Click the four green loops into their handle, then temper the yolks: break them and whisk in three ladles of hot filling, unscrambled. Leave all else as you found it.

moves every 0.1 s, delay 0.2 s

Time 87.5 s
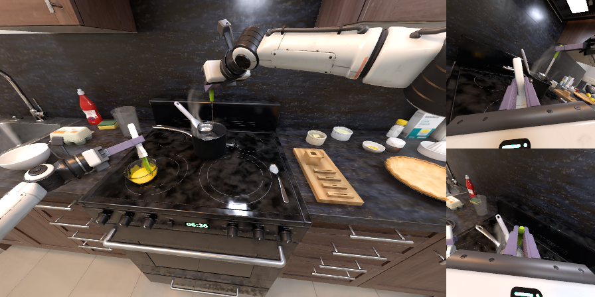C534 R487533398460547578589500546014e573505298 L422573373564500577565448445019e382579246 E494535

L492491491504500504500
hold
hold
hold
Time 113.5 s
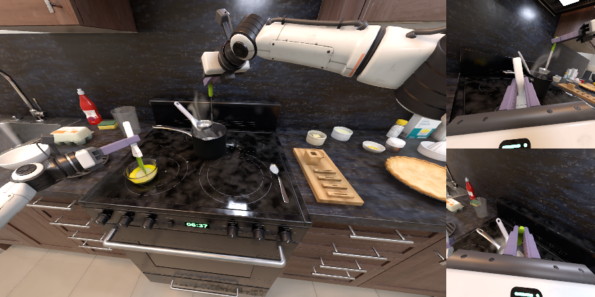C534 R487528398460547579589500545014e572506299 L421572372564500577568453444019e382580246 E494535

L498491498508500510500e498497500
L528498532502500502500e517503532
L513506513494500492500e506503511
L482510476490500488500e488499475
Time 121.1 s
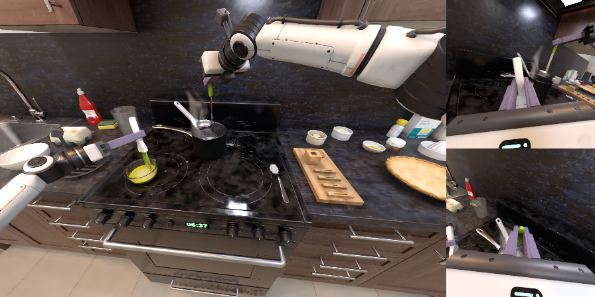C534 R487528398460547578589500545014e572506299 L422568373564501577570457442019e380576245 E494535

L497513497499501498500
L514503518505500506500e509502518
L522493527508500510500
L519487524508500509500
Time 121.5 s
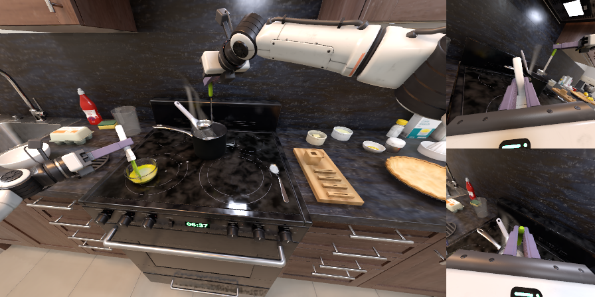C534 R487528398460547579589500545014e572506299 L418572368565500576566450444019e380578243 E494535

L503489503501500502500
L485493482495499495500
L477500473499499499500
L480507477505500505500
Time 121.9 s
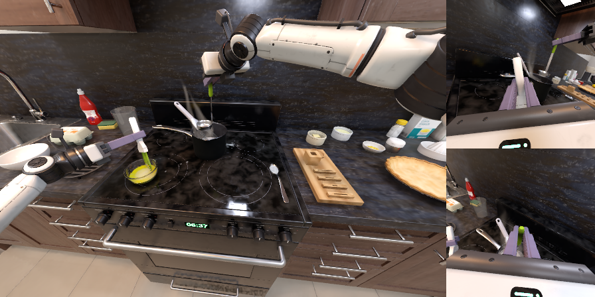C534 R487528398460547579589500545014e572506299 L423568374565501576570459441019e382577248 E494535

L497511497501501500500
L515511517495501493500
L524505526492500490500e511500524
L521498522492499491500
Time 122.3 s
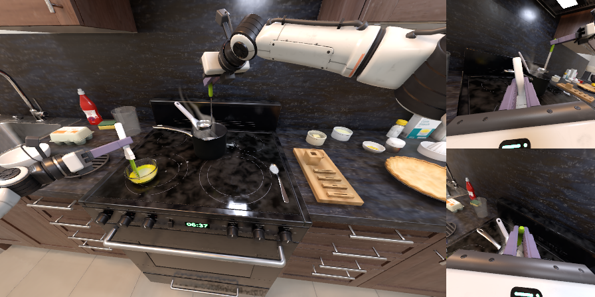C534 R487528398460547579589500545014e572506299 L417571368565500576569457442019e381579243 E494535

L503490503498499499500
L484486483505500507500
L476493474508500510500
L480504477508501509500
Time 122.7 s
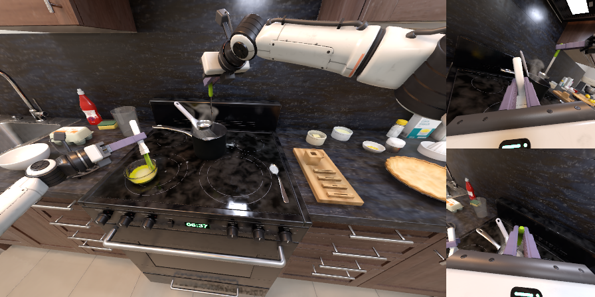C534 R487528398460547579589500545014e572506299 L422569373564501577567449445019e380576244 E494535

L497510497502501501500
L515511517495500493500
L524506526492500490500
L521500523492499491500
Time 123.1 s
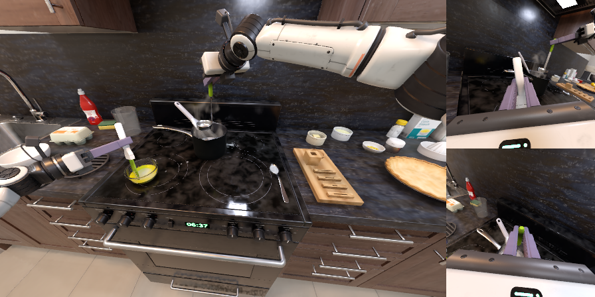C534 R487528398460547579589500545014e572506299 L417571368565500576569457442019e381579243 E494535

L503499503498499499500
L486501485505500506500e491498485
L486501485505500505500
L495500495
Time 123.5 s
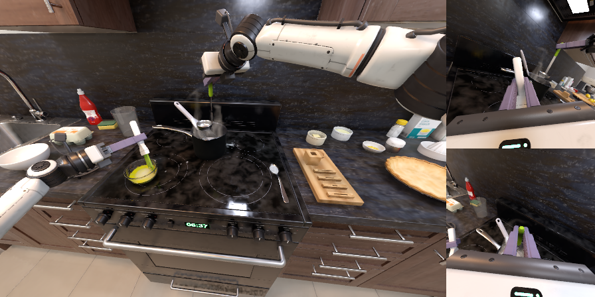C534 R487528398460547579589500545014e572506299 L423572374564501577566448446019e382579247 E494535

hold
hold
hold
hold
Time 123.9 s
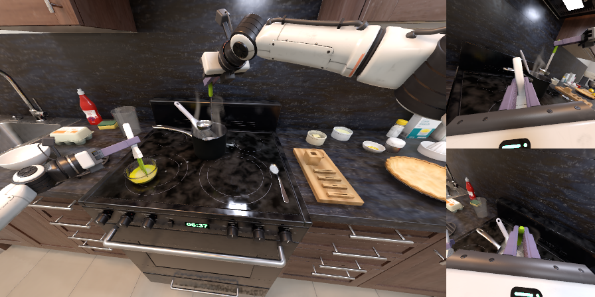C534 R487528398460547579589500545014e572506299 L420572370564500577568453443019e380578244 E494535

hold
hold
hold
hold
